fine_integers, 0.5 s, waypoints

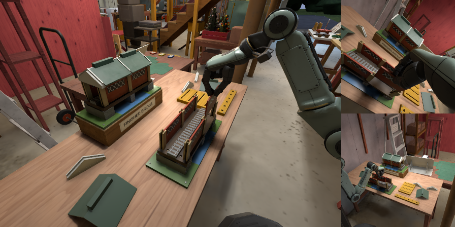R 404 281 230, 6 1 -100, 61 79 5, 0, tips 20 45 148, 31 65 149, 9 64 150, -13 52 68. Base. Camera -82 532 508, 79 -15 -59, -17 -98 2
40413,28102,22955,10062,29180,447,17,1968,4546,14846,3092,6525,14945,882,6420,14969,-1344,5162,6760,0,0,0

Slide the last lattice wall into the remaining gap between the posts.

40796,27873,22400,10251,29671,849,35,2038,5827,14377,2972,5977,14749,773,5700,14616,-1339,5081,6810,19,-1,4
